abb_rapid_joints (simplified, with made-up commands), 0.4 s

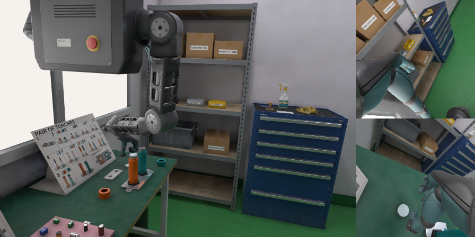R joints 6 1 -62 77 -32 -76 89, 361 43 65, -1 0 -100, 94 -35 -1, 28, tips 16 17 106, 16 77 107, 6 43 74, -10 40 66. L joints 62 -5 -6 73 19 -101 -18, 680 99 589, 0 1 -100, -82 58 0, 96, tips 15 12 123, 21 -106 124, 4 -106 125, -13 -107 122. Torso joints 555. Base. Camera -742 -505 563, 94 24 -22, 26 -97 4
T_ROB_R: MoveAbsJ [5.9,1.2,-61.6,77.3,-31.6,-76.0,88.8], v10, fine, tool0;
T_ROB_R: g_MoveTo 28.0;
T_ROB_R: Set_thumb [16.1,17.2,106.5];
T_ROB_R: Set_index [16.2,76.8,107.5];
T_ROB_R: Set_middle [5.9,43.5,74.2];
T_ROB_R: Set_ring [-9.8,40.2,65.9];
T_ROB_L: MoveAbsJ [62.2,-4.8,-6.4,73.4,19.3,-100.9,-17.6], v10, fine, tool0;
T_ROB_L: g_MoveTo 96.0;
T_ROB_L: Set_thumb [15.1,12.0,123.1];
T_ROB_L: Set_index [21.1,-105.7,124.2];
T_ROB_L: Set_middle [4.0,-106.2,125.3];
T_ROB_L: Set_ring [-12.5,-106.9,121.5];
Set_torso [554.7];
Set_base [0.0,0.0,0.0];

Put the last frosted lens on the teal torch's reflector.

T_ROB_R: MoveAbsJ [6.1,0.5,-61.8,74.5,-32.2,-73.9,90.1], v40, fine, tool0;
T_ROB_R: Set_thumb [16.0,16.9,106.2];
T_ROB_R: Set_index [16.2,76.7,107.4];
T_ROB_R: Set_middle [5.9,43.5,74.3];
T_ROB_R: Set_ring [-9.8,40.2,66.0];
